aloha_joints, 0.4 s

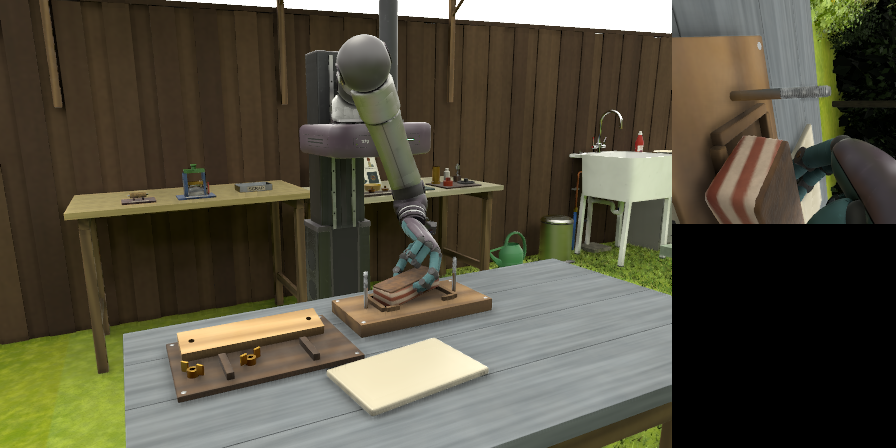R joints 25 89 23 126 14 -90 -73, 387 -50 58, 18 -62 -76, 96 28 0, 47, tips 15 13 124, 24 75 125, 6 75 125, -10 41 59, -22 40 53. Torso joints 888. Base. Camera 1225 -572 397, -90 39 -21, 40 92 -2
[0.432, 1.546, 0.394, 2.200, 0.238, -1.562, -1.275, 0.49, 0.015, 0.013, 0.124, 0.024, 0.075, 0.125, 0.006, 0.075, 0.125, -0.010, 0.041, 0.059, -0.022, 0.040, 0.053, 0.888, 0.000, 0.000, 0.000]

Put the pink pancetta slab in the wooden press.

[0.431, 1.527, 0.447, 2.203, 0.324, -1.584, -1.287, 0.33, 0.017, 0.037, 0.120, 0.023, 0.062, 0.122, 0.005, 0.064, 0.122, -0.010, 0.041, 0.057, -0.022, 0.042, 0.050, 0.888, 0.000, 0.000, 0.000]
